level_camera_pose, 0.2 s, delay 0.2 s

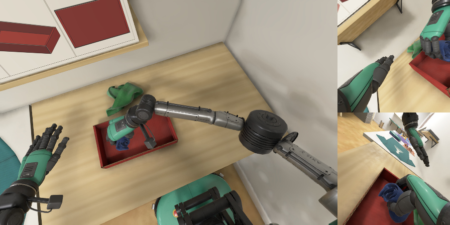R -178 608 135, -10 99 -4, -94 -11 -34, 24, tips 15 27 124, 21 65 125, 4 66 125, -13 61 122, -28 63 109. L -362 554 65, -3 96 28, 12 28 -95, 30, tips 56 -104 74, 26 -143 97, 4 -153 102, -17 -142 101, -39 -121 88. Base. Camera 676, 0 93 38, 100 0 0
R455652284490599496406489466024t500500500i500500500m500500500r500500500l500500500 L409639266497596528512528405030t500500500i500500500m500500500r500500500l500500500 B500500500

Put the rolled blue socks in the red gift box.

R454655283490599496406489466023 Lr499497496l500498497
